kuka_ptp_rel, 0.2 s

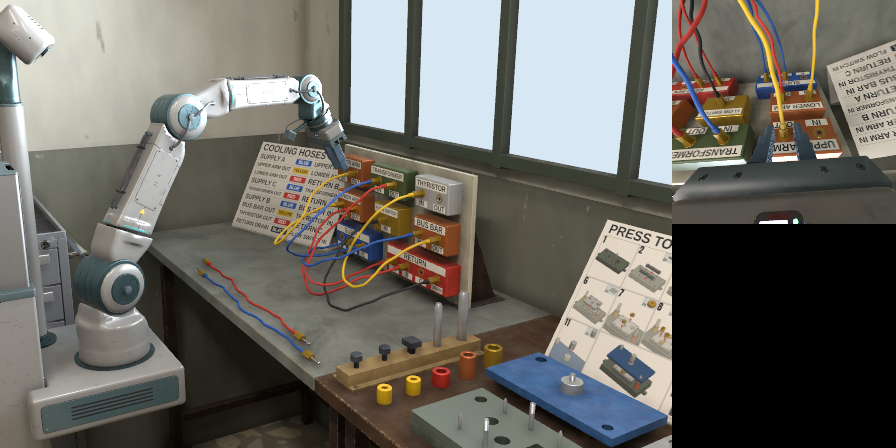R joints -19 25 -9 65 -1 63 11, 695 125 285, 48 1 -88, -1 100 0, 26. Torso joints 380. Base. Camera -266 -1459 611, 50 83 -25, 86 -51 0

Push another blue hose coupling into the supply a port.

PTP_REL {A1 0.74, A2 -2.81, A3 1.85, A4 2.69, A5 1.29, A6 -0.51, A7 -5.05}
GRIP(31.0)
